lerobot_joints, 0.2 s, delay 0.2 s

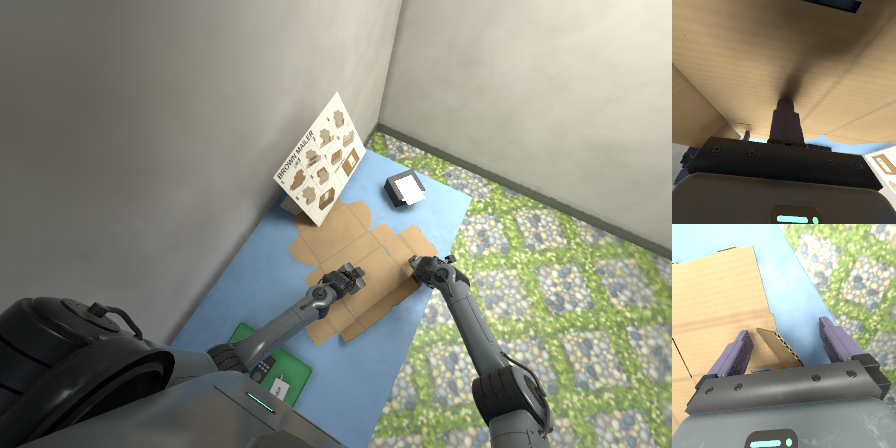R joints 36 14 -68 47 -32 -44 -68, 523 -162 822, 25 -12 -96, -43 -90 0, 94. L joints -11 -9 -16 73 4 -32 -18, 406 33 820, 50 -23 -83, 43 90 0, 0. Torso joints 665. Base. Camera 209 28 1773, 32 18 -93, 49 -87 0
{"right_j1.pos": 36.0, "right_j2.pos": 14.1, "right_j3.pos": -67.9, "right_j4.pos": 47.0, "right_j5.pos": -31.9, "right_j6.pos": -44.4, "right_j7.pos": -68.5, "right_grip.pos": 100, "left_j1.pos": -11.2, "left_j2.pos": -8.6, "left_j3.pos": -15.9, "left_j4.pos": 73.2, "left_j5.pos": 4.1, "left_j6.pos": -31.6, "left_j7.pos": -17.7, "left_grip.pos": 0, "t1.pos": 665.3, "forward.pos": 0.0, "left.pos": 0.0, "turn_left.pos": 0.0}

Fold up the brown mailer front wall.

{"right_j1.pos": 35.6, "right_j2.pos": 14.7, "right_j3.pos": -67.9, "right_j4.pos": 48.2, "right_j5.pos": -32.1, "right_j6.pos": -44.8, "right_j7.pos": -68.1, "right_grip.pos": 100, "left_j1.pos": -10.6, "left_j2.pos": -8.7, "left_j3.pos": -15.7, "left_j4.pos": 70.4, "left_j5.pos": 4.2, "left_j6.pos": -31.1, "left_j7.pos": -17.6, "left_grip.pos": 0, "t1.pos": 664.2, "forward.pos": 0.0, "left.pos": 0.0, "turn_left.pos": 0.0}
